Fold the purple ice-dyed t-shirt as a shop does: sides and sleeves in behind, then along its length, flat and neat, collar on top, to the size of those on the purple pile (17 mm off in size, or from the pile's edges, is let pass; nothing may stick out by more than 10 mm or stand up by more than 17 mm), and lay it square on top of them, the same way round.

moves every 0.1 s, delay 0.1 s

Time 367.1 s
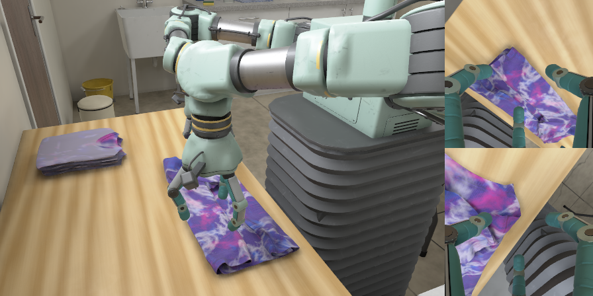C529 R492609461531594512588466535081t500451646i542524647m458524647e472545523 L496596369500600499402500480081t500548647i542476646m458476646e553521332

R471514493
R478515495
R484514496
R486512496
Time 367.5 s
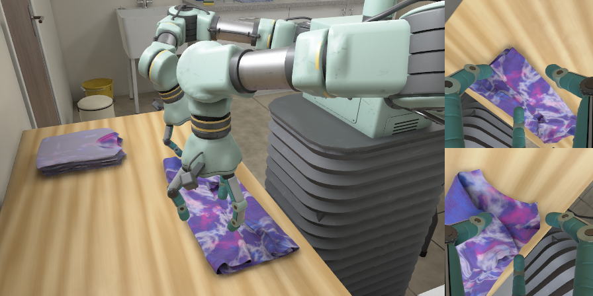C529 R480613458532594513587466535081t500451646i542524647m458524647e472544519 L496596369500600499402500480081t500548647i542476646m458476646e553520332

R486509497
R486507498
R487504498
R487502497
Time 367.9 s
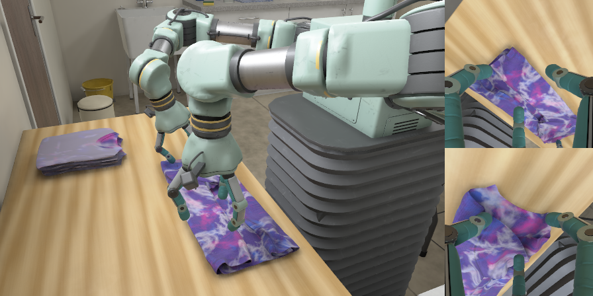C529 R475617456531594513587466535081t500451646i542524647m458524647e471546517 L496596369500600499402500480081t500548647i542476646m458476646e553520332

R488500496
R489498497
R492493498
R496486499
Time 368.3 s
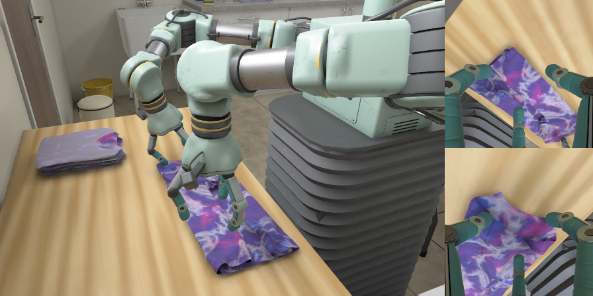C529 R470617455531594513587466535081t500452646i542524647m458524647e471546514 L496596369500600499402500480081t500548647i542476646m458476646e553520332

R501477497
R504472496
R504477496
hold
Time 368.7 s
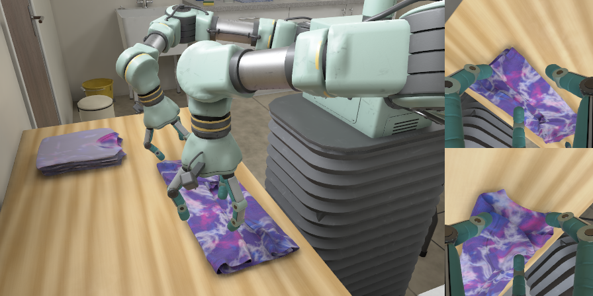C529 R469611454531594513588467535081t500452646i542524647m458524647e471543513 L496596369500600499402500480081t500548647i542476646m458476646e553520332

hold
hold
R507495495500502501500t500504500i496498500m504498500 L501500501t500496500i496502500m504502500
R512490489501505502500t500512500i490494500m510494500 L501502501500499501500t500488500i490506500m510506500
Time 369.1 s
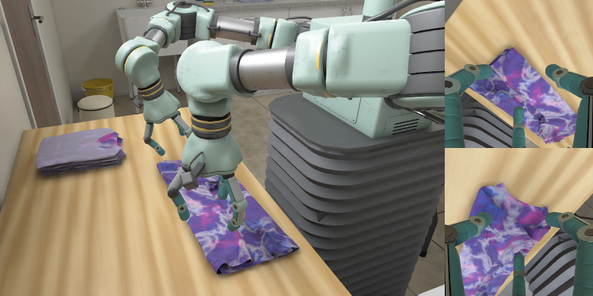C529 R470608453531594513588466535081t500452646i542524647m458524647e471541513 L496596369500600499402500480081t500548647i542476646m458476646e553520332

R518485483501508504500t500512500i490494500m510494500 L501503500500498501500t500488500i490506500m510506500
R520484481501509505500t500512500i490494500m510494500 L500503499t500488500i490506500m510506500
R522484479501510506500t500502499i496498499m504498499 L500503499500498500500t500497499i497502499m503502499
R523484478501511506500t500510497i487493496m513493496 L499504500500498500500t500490498i488507497m512507497
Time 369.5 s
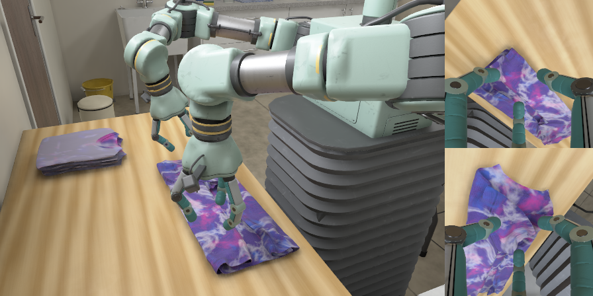C529 R475604448528595511592470526056t500465646i531518647m469518647e471539511 L496597369499600499402499478055t500535647i531482646m469482646e553521331

R525483476501512507500t500501500i498499500m502499500 L500505501500497500500t500499500i499501500m501501500
R527483474500512507500t500509498i490494497m510494497 L499505500t500492498i491505498m510506498
R531484472500512507500t500499502i503501502m498501502 L500505500500497500500t500501501i502499502m499499502e496502502
R533486470500513507500t500504500i494496499m506496499 L500505500500497500500t500495499i493504499m507504499
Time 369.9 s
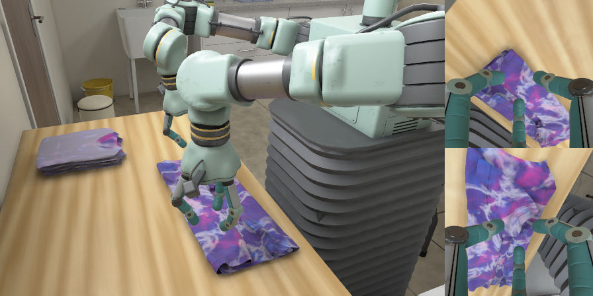C529 R484599439521597508597478513040t500471645i524514645m476514645e471537505 L495599369500600499403500475041t500529645i525486645m475486645e552523331

R536487467500514506500t500497502i504502502m496502502 L500505500500497500500t500503502i503498502m496498502
R538489465500515506500i503502501 L499505500500497500500t500503501m497498501
R541492462500516506500 L499506500500497500500
R542495461500516506500 L499506500500497500500
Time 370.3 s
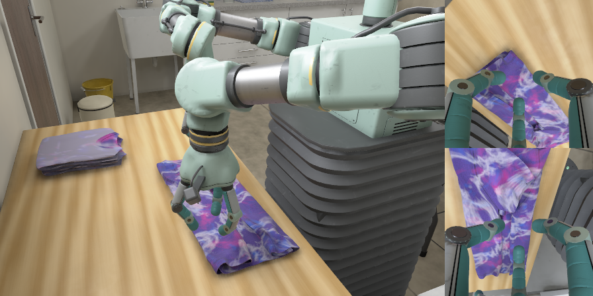C529 R496595427514599506599486496044t500469647i526515646m474515646e472535494 L495601368500600500404500472044t500531647i526485647m474485647e552523331

R542497461499516506500 L500506500500497500500
R541500461499516506500 L500506500500497500500
R539503462498516506500 L500506501500497500500
R537506463498516505500 L499506501500497501500
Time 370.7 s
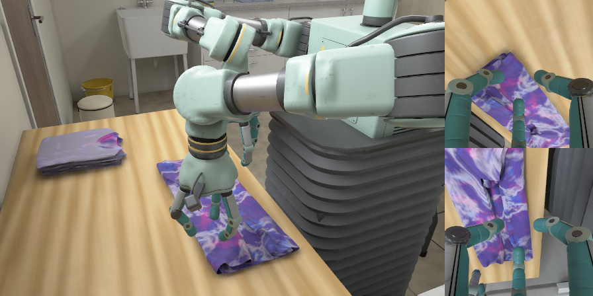C529 R510594413507600503597494477046t500469647i527516646m473515646e476534476 L494604368500600500405500468047t500532647i527484647m473484647e551525331

R533509465498514504500 L499506501500497501500
R529512468499513502500 L499505501
R524514470500511502500 L499505501500497500500
R521515472500511501500 L499505501
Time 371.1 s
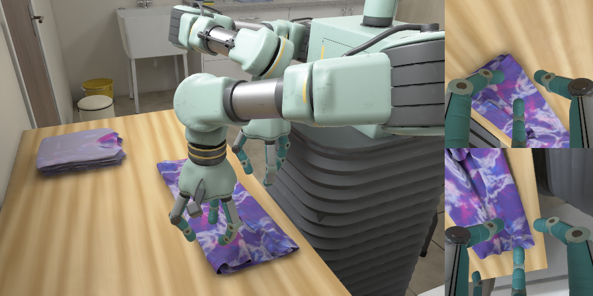C529 R522598400503600501592498460046t500469647i527516646m473515646e482536460 L494606368499600500406499465047t500532647i527484647m473484647e550526331

R519516474499510501500 L499505501500497500500
R517516476499510501500 L499504501
R514516478499509501500 L500503501500498500500
R513516480499508501500 L500503501500498500500
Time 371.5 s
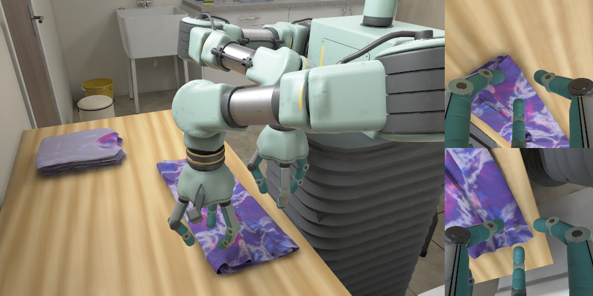C529 R528604390502600501586499449046t500469647i527516646m473515646e488541449 L493609368500600500407500462047t500532647i527484647m473484647e549528331

R511515482499507501500 L500503501500498500500
R510513484499506501500 L500503501500498500500
R506508490 L500501501
hold
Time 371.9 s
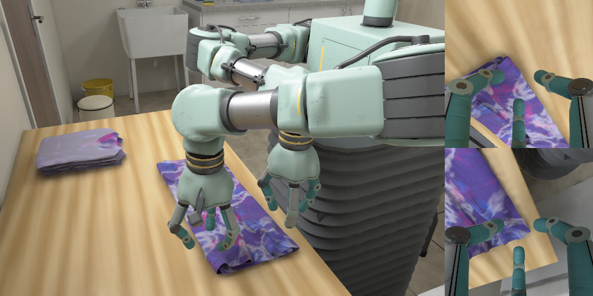C529 R532609384501600500582500442046t500469647i527516646m473515646e493545442 L493610368500600500408500460047t500532647i527484647m473484647e549529331

R501500501500501500500
hold
hold
R501503501 L501503501
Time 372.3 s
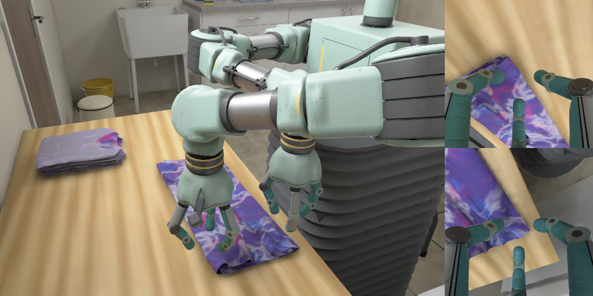C529 R532610383501600500581500441046t500469647i527516646m473515646e493546441 L493610368500600500408500460047t500532647i527484647m473484647e549529331

R501508502 L501508502
R501514502499501501500 L502514502
R501516503 L501516502500501500500
R500517503 L502518502
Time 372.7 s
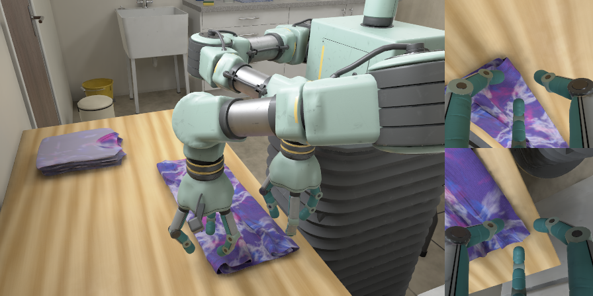C529 R532614383500600500580500441046t500469647i527516646m473515646e493548441 L493614368500600500408500460047t500532647i527484647m473484647e548531331

R501518503500501500500 L501517503
R501516503 L502516503500501500500
R501513502500501500500 L501513502
R500508502 L501508501
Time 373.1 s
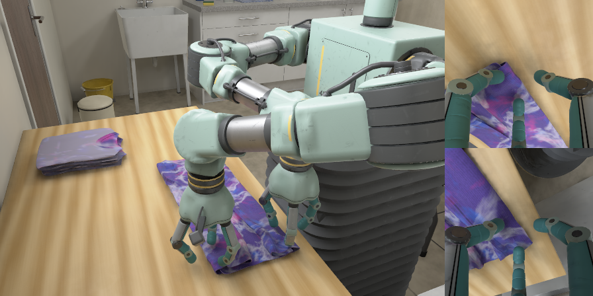C529 R532620384500600500580500440046t500469647i527516646m473515646e493552441 L493620368500600500408500461047t500532647i527484647m473484647e547535331

hold
hold
Rt500499500 L501498502
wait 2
R501499501 Li501500500
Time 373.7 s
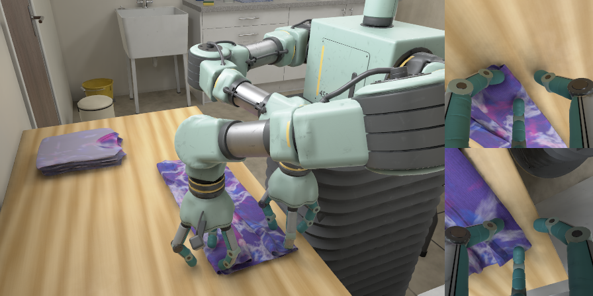C529 R532622384500600500580500439047t500468647i527516646m473515646e493554441 L493622368500600500408500461047t500532647i527484647m473484647e547536330

R501500501 L501500501i501500499
L501501501
R501501501 L501502501
R501502501 L500502501i500499500
L500502501
Li501499501
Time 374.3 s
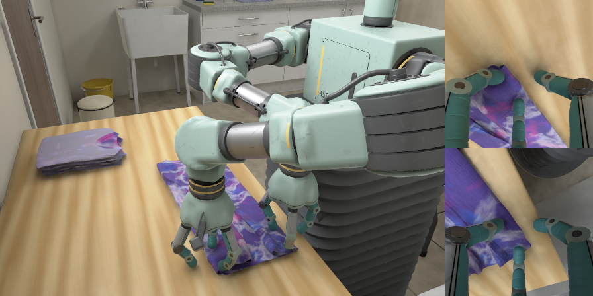C529 R532622384500600500580500439046t500468647i527516646m473515646e493554441 L493622368500600500408500461047t500532647i527485646m473484647e547537330

R500500501m499501500 L501501501m499500500
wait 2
Rt500499500
Rt500502500i498499500m501500501 Lt500497500i499500501m501501501
R500501501t500505500i496498500m503498501 Lt500495500i497502501m503502501
L502501501t500495500
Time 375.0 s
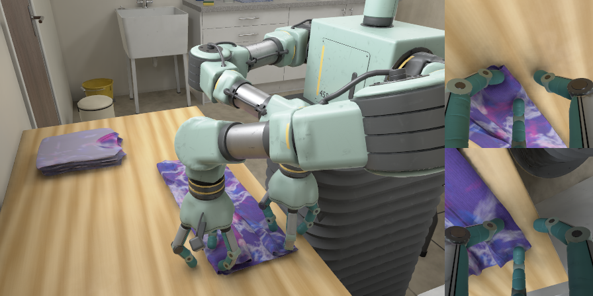C529 R532623384500600500580500439045t500469646i526515646m474515646e493555441 L493622368500600500408500461046t500531647i527485646m473484646e546537331

R499501501t500505500i496498500m504497500 L502501501t500495500i496502500m505503500
Rt500505500i496498500m504497500 L502501501t500495500i495502500m505503500
R499501501t500505500i496498500m504497500 L502501501t500495500i495502500m505503500
R499501501t500505500i496498500m504498500 L502501502t500495500m505503500
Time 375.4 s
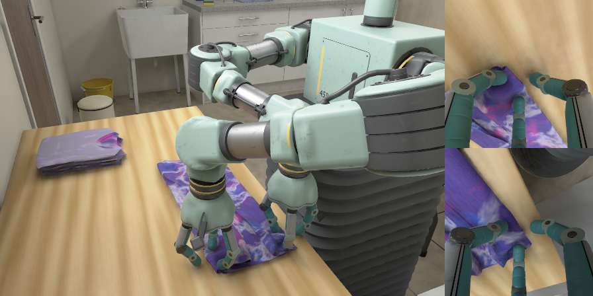C529 R532623384500600500580500439035t500475647i522513646m478513646e493555441 L494622369500600500408500461035t500524647i523487646m477487647e547537330

R499501501t500505500i496498500m504498500 Lt500495500i496502500m505503500
R499501501t500505500i496497500m504498500 L502501502t500495500i496502500m505502500
R499501501t500505500i496497500m504497500 L503501501t500495500i496502500m505502500
R499501500t500505500i496497500 Lt500495500i496502500m505502500
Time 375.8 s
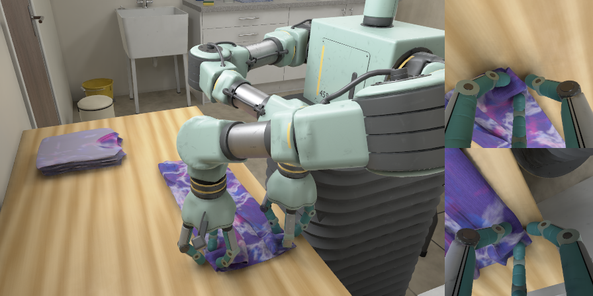C529 R532623384500600500580500439024t500481647i517510646m482511646e493555441 L494622369500600500408500461024t500518647i520490646m482490647e547537330

R499501500t500505500i496498500m503497500 L503501501t500495500i496501500m505502500
R499501500t500505500i496498500m503497500 Lt500495500i496501501m505502500
R499501501t500505500i496498500m503498500 Lt500495500i496501501m506502500
R498501501t500505500i496497500m503497500 L502501501499500500500t500495500i495502500m506502500
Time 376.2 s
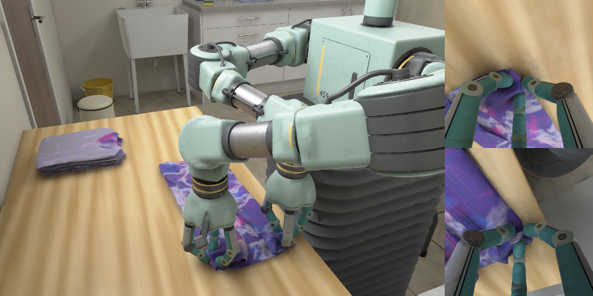C529 R531623383500600500580500439015t500486647i513508647m486509646e493555441 L495622369500600501408500461015t500512647i516492647m485492647e547537330

Rt500505500i496497500m503497500 L503501501t500494499i494502499m506503499
R499501500t500505500i495497500m503497500 Lt500494500i494502500m507503499
R499501500t500500499i494497499m504497500 L502502501t500494500i494502500m507503499
Rt500499499i494497499 Lt500494500i494502500m502500499
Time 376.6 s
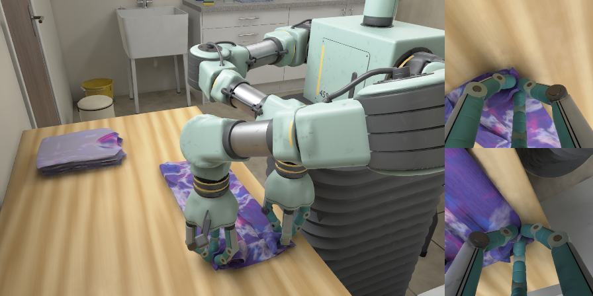C529 R531622383500600500580500439008t500490647i510505648m488508647e493554441 L495622369500600500408500461006t500507647i513494647m489495648e547536330

Ri493497499m504496500 Lt500495498i495501498m506502497
Ri494497499m505496500 L501501501t500487493i484508491m517509490
Ri494497499m500499500 L501501501t500480487i475513483m526514483
Rt500504498i494497496m505496497 Lt500477484i471516478m529516478
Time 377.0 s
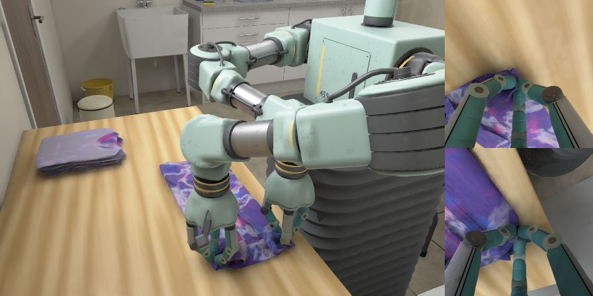C529 R530622383500600500580500439005t500487647i506503648m491507648e493554441 L495622369500600500408500461000t500504647i511494647m493497646e547536330

Rt500512494i484491489m515490490
R500501502t500520489i476486480m524485482 L501501501m526515480
Rt500522487i472484476m526484479
hold
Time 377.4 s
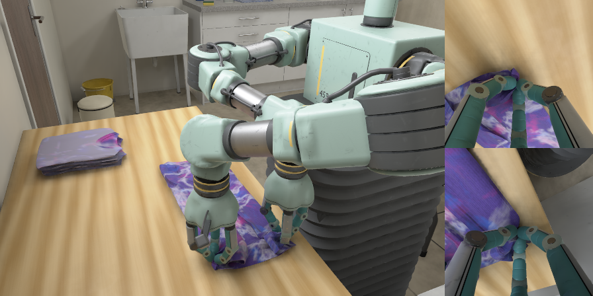C529 R530623383500600500580500439000t500489646i504504647m494506645e493555442 L495622369500600500408500461000t500504647i510494647m494496646e547536330

Rm522484482
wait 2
R501496501 L501498501
R501493501 L501494502
R500487502 L501488503
R499483504 L500483504
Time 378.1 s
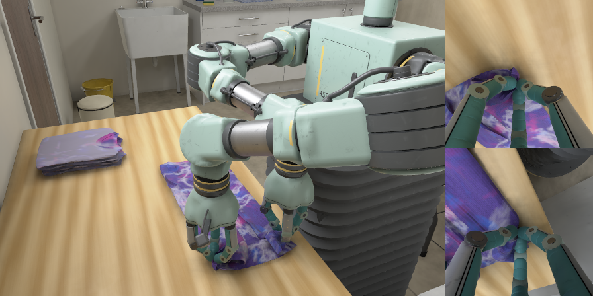C529 R530622383500600500580500439000t500489646i505503647m495506645e493554442 L495621369500600500408500461000t500504647i510494647m494497646e547536330

R498478507 L498478506
R497476509 L497476508
R496474510 L496474510
R496474510 L496475511
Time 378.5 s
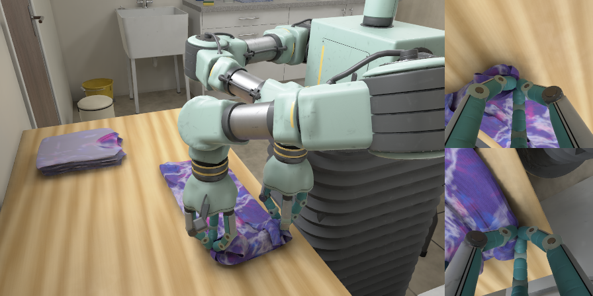C529 R529614385500600500580500439000t500489646i505503647m495506645e492550443 L494614371500600500408500461000t500504647i510494647m494496646e547532331

R497481508 L497481508
hold
L500496502
hold
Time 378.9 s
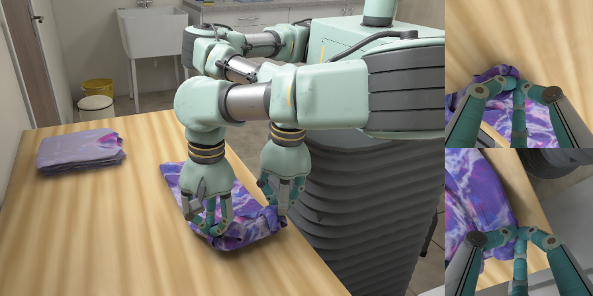C529 R528609387500600500580500439000t500489646i505503647m495506645e490545445 L493609373500600500408500461000t500504647i510494647m494496646e547528333

hold
hold
hold
L501499501
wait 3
R499494506500501500500 L499494504500501500500
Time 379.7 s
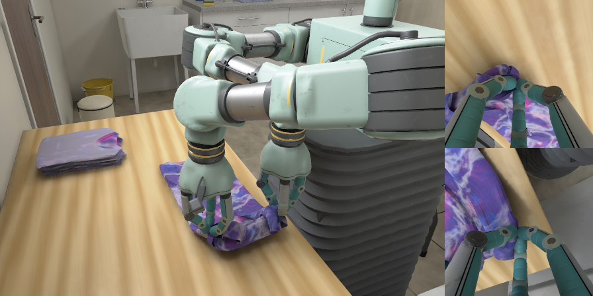C529 R528609387500600500580500439000t500489646i505503647m495506645e490545445 L493609373500600500408500461000t500504647i510494647m494496646e547528333

R497489510500502500500 L497489508
R495484513 L495484512
R494483514 L495483514
R494482515 L495482515
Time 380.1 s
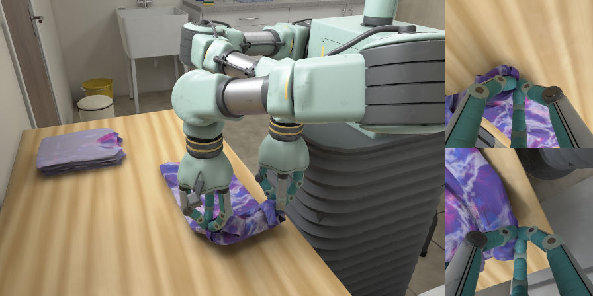C529 R527606389500600500579500438000t500489646i505503647m495506645e489543448 L492606375500600500407500462000t500504647i510494647m494496646e546527334

R494482516500499500500 L494481515
R494481517 L494481516
R493481518 L493481517500499500500
R492481520 L493481519
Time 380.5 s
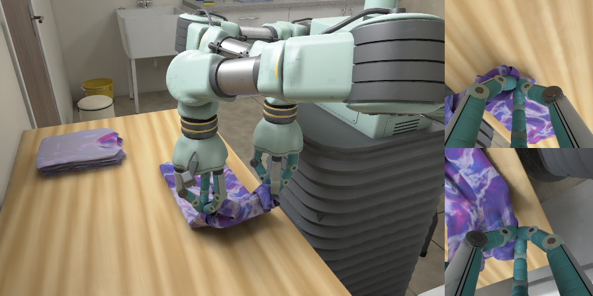C529 R525600394500600500579500439000t500489646i505503647m495506645e486539452 L490600380500600500407500462000t500504647i510494647m494496646e543523338

R491482522500499500500 L491481521
R491483523 L491482523
R490483524 L490483524
R490484526 L490485526
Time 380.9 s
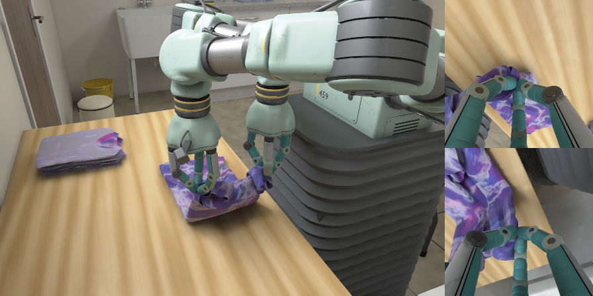C529 R522594401500600500580500439000t500489646i505503647m495506645e483535459 L487594386500600500408500461000t500504647i510494647m494496646e540520343

R489486527 L489486527
R489488528 L489489528
R488491529 L488490529
R488493531 L488493530500499500500
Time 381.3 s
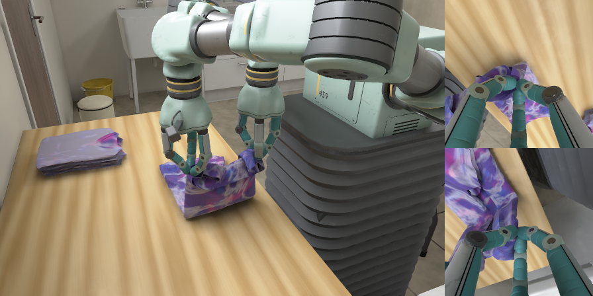C529 R517590410500600500580500439000t500489646i505503647m495506645e479531469 L483589395500600500408500461000t500504647i510494647m494496646e535518350

R487496531501499500500 L488495530
R487498531 L488499530
R487501531 L488501530500499501500
R488504530500499500500 L488504529
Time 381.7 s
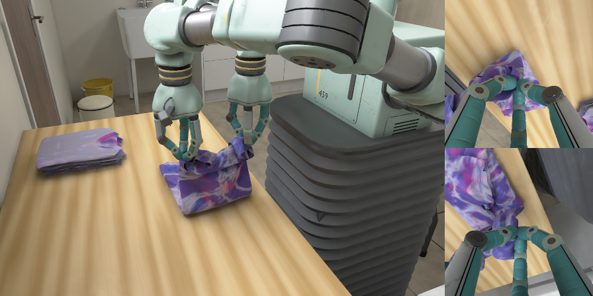C529 R513588421500600500580500440000t500489646i505503647m495506645e476530480 L478588406500600500408500461000t500504647i510494647m494496646e529517359

R488507529 L488506529
R488509528 L488509527
R489510527 L489510527
R490512525 L490513525
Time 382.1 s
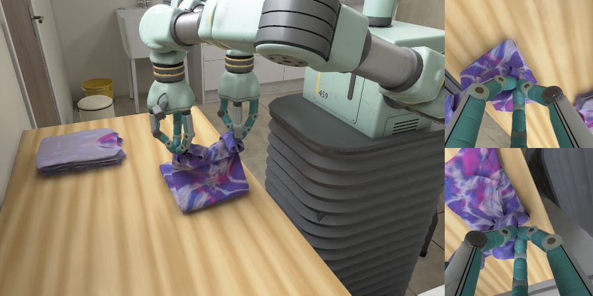C529 R508590431500600500581500441000t500489646i505503647m495506645e473532491 L473590416500600500408500460000t500504647i510494647m494496646e524519368

R491515523 L491515524
R492517521 L492517521
R492518520 L492518519
R493519518 L493519517
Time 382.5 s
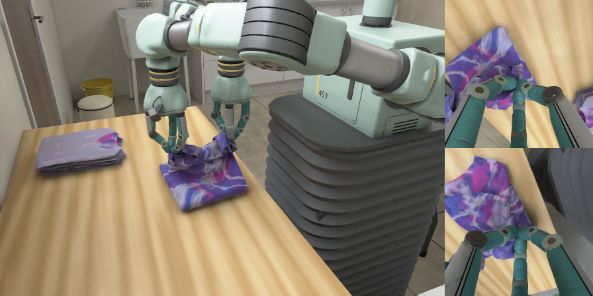C529 R504596439500600500581500441000t500489646i505503647m495506645e471536501 L469596424500600500408500460000t500504647i510494647m494496646e519524376

R494520515 L494519515
R496520513 L496520513
R496519511 L496519511
R497519509 L497519509
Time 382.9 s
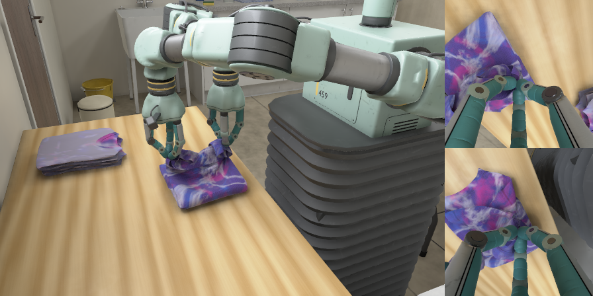C529 R501603445500600500581500441000t500489646i505503647m495506645e471541508 L467603430500600500408500460000t500504647i510494647m494496646e516529381

R497518508 L498518508
R498517507 L499517507
R498515506 L499515506
R500510504 L499510503
